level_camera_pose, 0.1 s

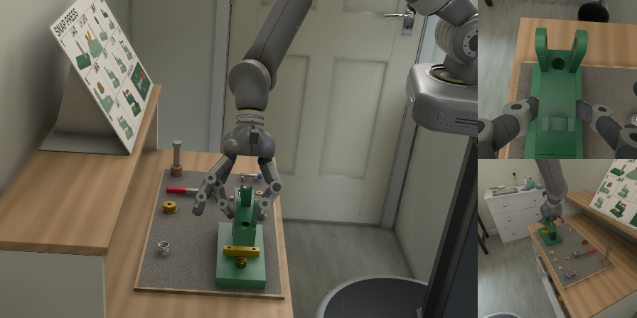R 60 652 1036, 0 81 -58, -100 -1 0, 35, tips 0 -31 176, 30 95 176, 0 27 178, -30 95 176. Camera 1546, 3 46 89, 100 -7 0
R515663509500581442400499500035t500500500i500500500m500500500r500500500

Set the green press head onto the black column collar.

R515663509500581442400499500020t500527490m500460481
